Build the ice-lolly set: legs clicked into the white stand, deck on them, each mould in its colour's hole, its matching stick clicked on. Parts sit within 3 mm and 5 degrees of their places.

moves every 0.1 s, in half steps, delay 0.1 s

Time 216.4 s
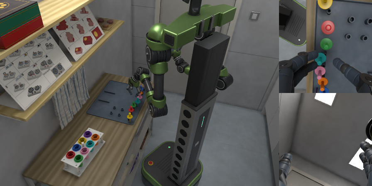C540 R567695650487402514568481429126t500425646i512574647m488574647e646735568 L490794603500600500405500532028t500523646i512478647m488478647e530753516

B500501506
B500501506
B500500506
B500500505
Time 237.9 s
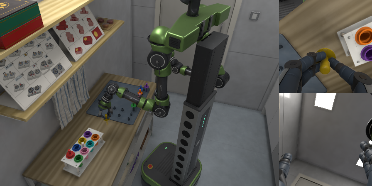C540 R554695645485402513576481438126t500425646i512574647m488574647e642735574 L440790533500600500419500441003t500513645i512493646m488492647e535755522

L392486407498462502500
L394486409498462502500
L394488409498464504500
L398490411498464504500
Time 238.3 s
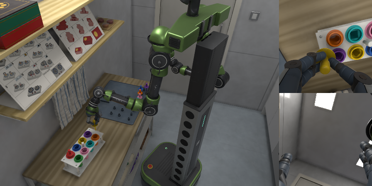C540 R553695645485402513576481438126t500425646i512574647m488574647e642735574 L421788517500600499434500425003t500513645i512493646m488492647e516754525

L411496421498468502500
L429502437498474502500
L458504461
hold
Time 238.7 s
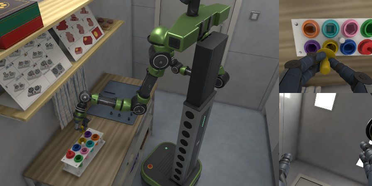C540 R553695645485402513576481438126t500425646i512574647m488574647e642735574 L405788503500600499450499413003t500513645i512493646m488492647e498750523

L498498496500498502500
hold
hold
hold
